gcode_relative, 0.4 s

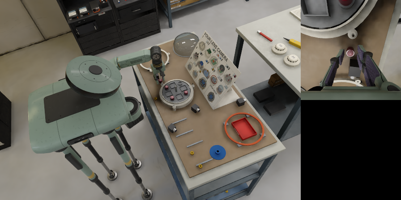R 498 275 41, 0 0 -100, -100 -1 0, 37. Base. Camera 236 -816 1312, 9 60 -80, 93 -33 -14

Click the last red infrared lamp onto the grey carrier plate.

G91 G1 X-0.2 Y-0.5 Z-0.8 A0.0 B0.0 C0.0 S14.1
